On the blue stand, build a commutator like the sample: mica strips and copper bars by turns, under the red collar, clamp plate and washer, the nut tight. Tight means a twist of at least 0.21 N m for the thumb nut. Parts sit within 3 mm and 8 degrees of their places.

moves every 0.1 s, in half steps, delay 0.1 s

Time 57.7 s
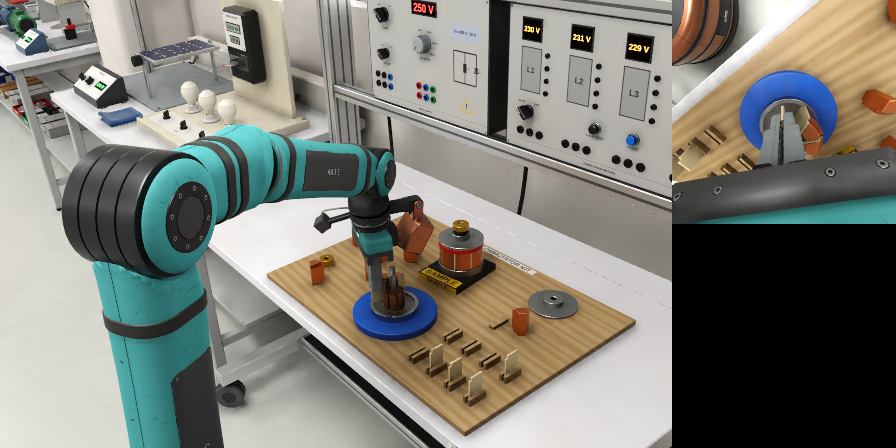C529 R505681521501600500478500598003

R500512498
R500512498
R498510498
R498508498
R498504498
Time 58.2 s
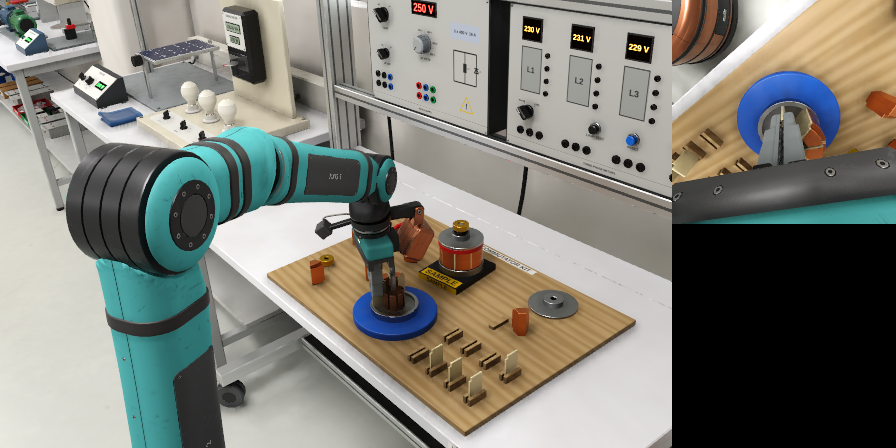C529 R505684521500600500478500598003

R500502498500500500510
R500500498500500500507
hold
hold
R498496498
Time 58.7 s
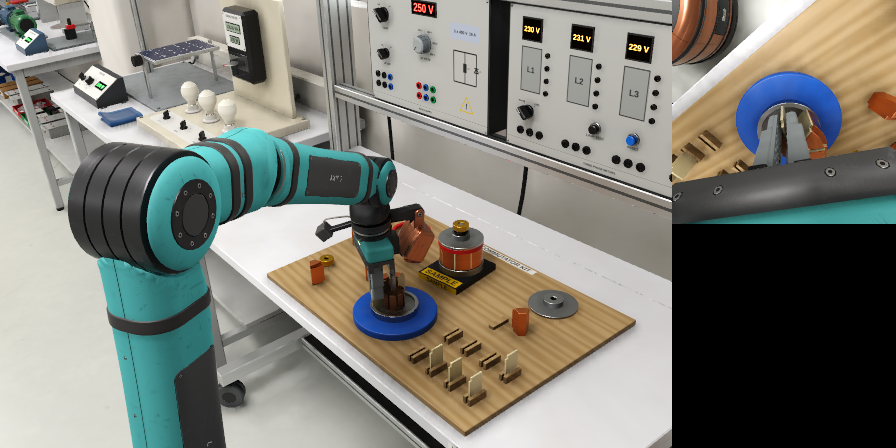C529 R505685521500600500478500598009

hold
hold
R498484498
R498468498
R498444498
R500430498
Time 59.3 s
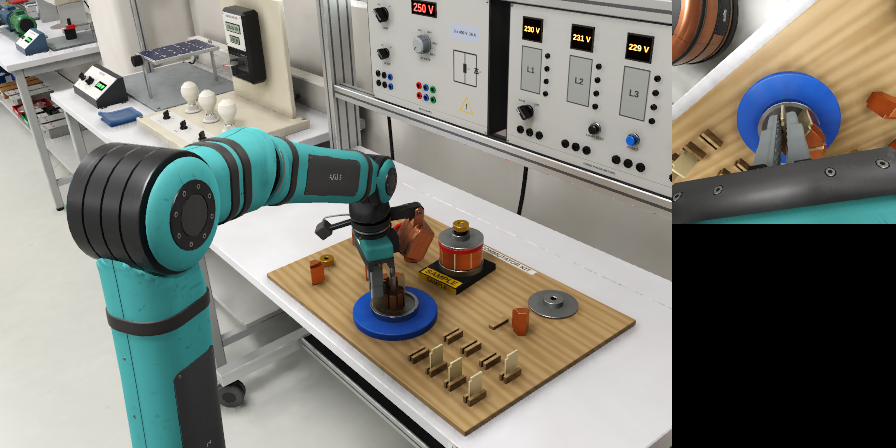C529 R505683521500600500478500598009

R500438500
R497458503500498500500
R485480519500492500500
R472492541500480500500
R454496575500464500500
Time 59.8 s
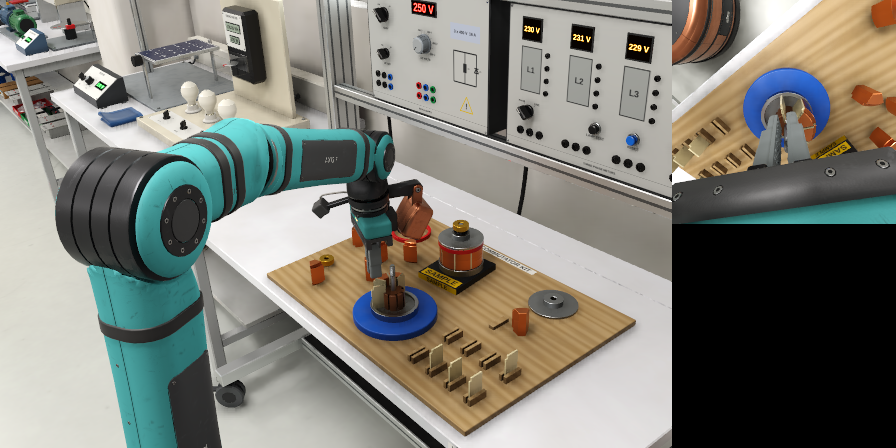C529 R504673522501600500477500597009

R443496605500450500500
R442498630500440500500
R450498644502436501523
R463498652502434501500
R478498654502432501500
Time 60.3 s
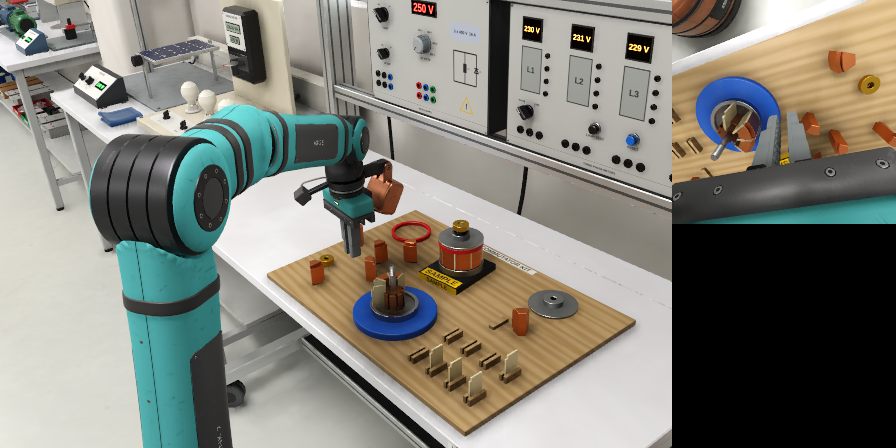C529 R494673544501600500446501584020

R495498656502432501500
R510500655501432501500
R525510648501436502500
R532526636501442502500
R533544606501454502500
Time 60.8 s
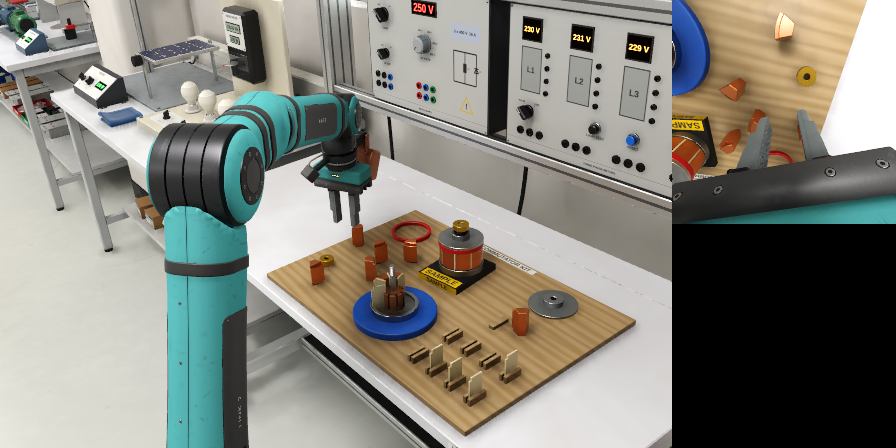C529 R493673576500600500413500550032

R527556571500468500500
R516546537
R507528515502494499500
hold
R499502498
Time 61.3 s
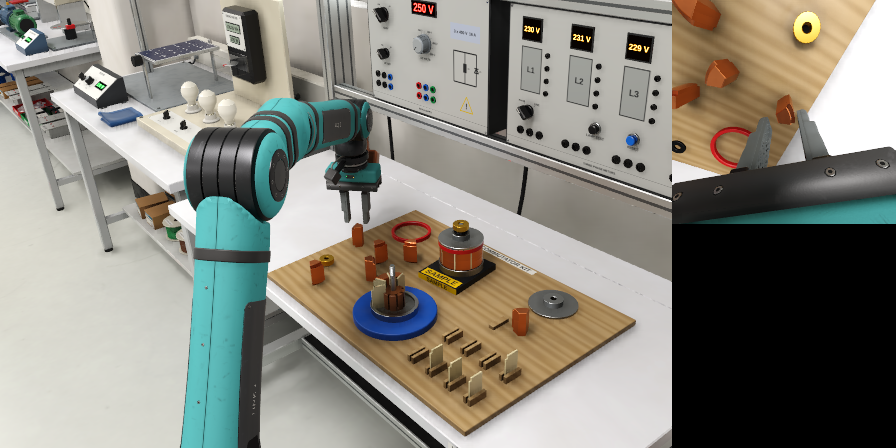C529 R498683591500600499404500529032

hold
hold
hold
R499496498
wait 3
R499494498
hold
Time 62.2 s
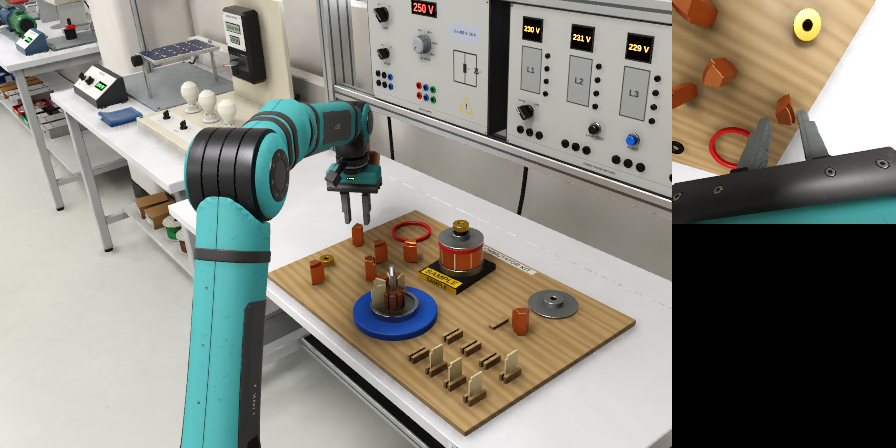C529 R498683591500600500404500529032

hold
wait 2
R499508496
R499516496
R499518496
R499512498
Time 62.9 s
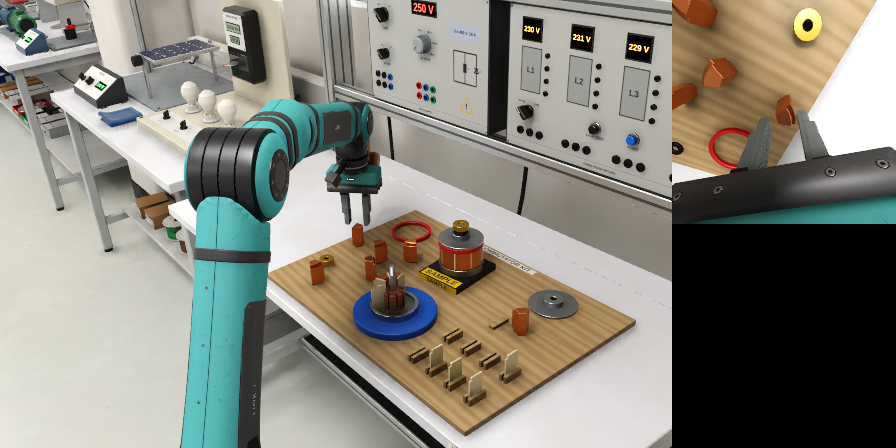C529 R498684591500600500404500529032

hold
hold
R499498498
R499498498500500500468
hold
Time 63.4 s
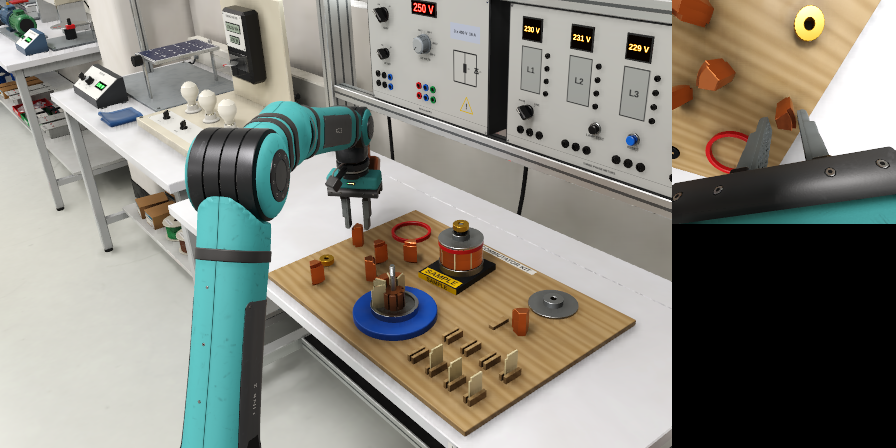C529 R498686591500600500404500529032

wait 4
R499494496
R500484494
R500466487
R502438464500498500500
R504412436499496498500
